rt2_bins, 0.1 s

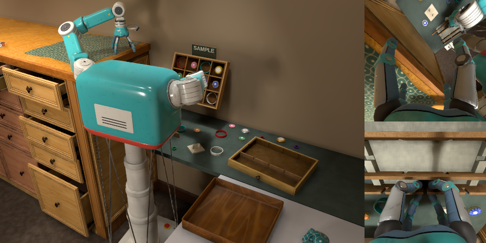R 336 80 34, 0 0 -100, 79 61 0, 21, tips 0 -17 123, 18 0 123, 0 18 123, -18 0 123. L 386 289 461, 0 0 -100, 0 -100 0, 126, tips 0 73 123, 73 0 123, 0 -73 123, -73 0 123. Base. Camera -1083 -797 1021, 78 38 -50, 43 -90 -2

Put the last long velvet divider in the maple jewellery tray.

0 128 128 128 128 128 128 211 128 128 128 128 128 128 128 128 128 128 128 128 128 128 128 128 128 128 0 128 128 128 128 128 128 128 128 128 128 128 128 128 128 128
